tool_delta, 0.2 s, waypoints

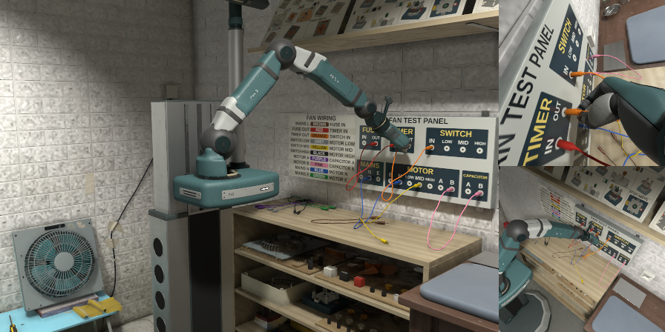R 562 159 1633, 45 45 77, 54 55 -64, 0, tips 9 47 121, 17 51 125, 7 45 63. Base. Camera 457, 0 14 99, 100 1 0

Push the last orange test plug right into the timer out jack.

R503498496500501499500t507489503i499506500m500498507 B500500500
